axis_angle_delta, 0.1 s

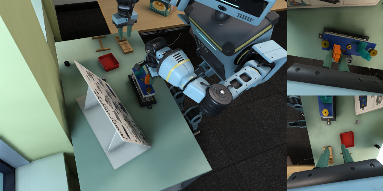R 519 -217 224, 0 0 -100, 99 12 0, 37. L 488 32 130, -1 0 -100, -14 -99 0, 17. Base. Camera 857 549 874, -32 -49 -81, -89 44 9

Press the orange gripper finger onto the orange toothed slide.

right position: 0.0 0.0 0.0
left position: 0.0 -0.7 -0.5; rotation: -0.14 -0.26 0.95 1.8; gripper: 0.9
base: 0.0 0.0 0.0
